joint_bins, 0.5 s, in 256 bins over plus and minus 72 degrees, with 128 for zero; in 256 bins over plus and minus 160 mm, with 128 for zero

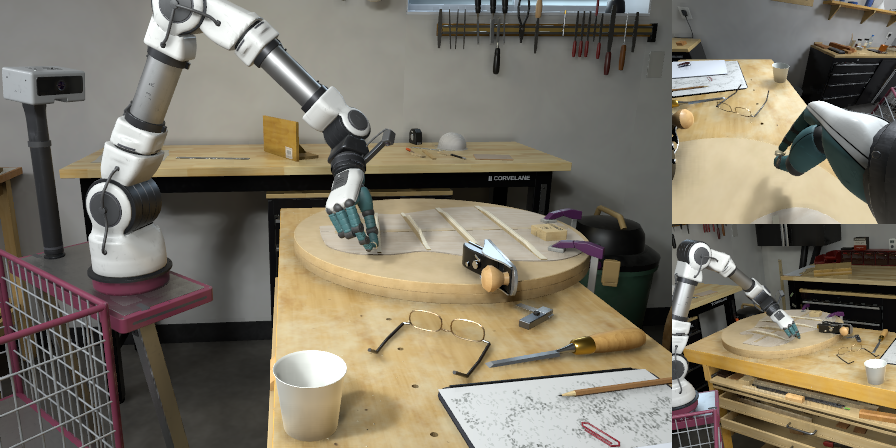R joints 67 19 11 115 119 -57 -18, 431 -630 81, 9 -45 -89, -98 -19 0, 2, tips 15 34 124, 16 58 126, 6 44 69, -10 40 61. Camera -362 -1226 394, 73 62 -27, 65 -76 0

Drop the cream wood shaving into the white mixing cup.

129 126 128 126 130 127 123 0 128 128 128 128 128 128 128 128 128 128 128 128
